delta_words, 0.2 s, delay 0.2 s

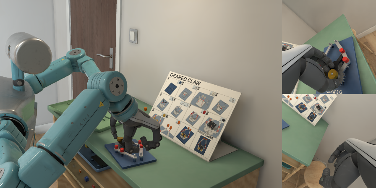R 21 367 654, 0 100 0, 90 0 44, 8, tips 18 30 107, 18 63 108, 6 43 74. L -61 519 1045, 1 100 0, -85 1 52, 30, tips 15 -24 124, 24 -69 126, 7 -69 125. Base. Camera 574, 1 30 95, 100 -5 0

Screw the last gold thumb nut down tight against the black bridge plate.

R right 0t500499500i500500500m500500500 L right 0 tipaway 0 close 13t500494500i500509500m500507500 B500500500
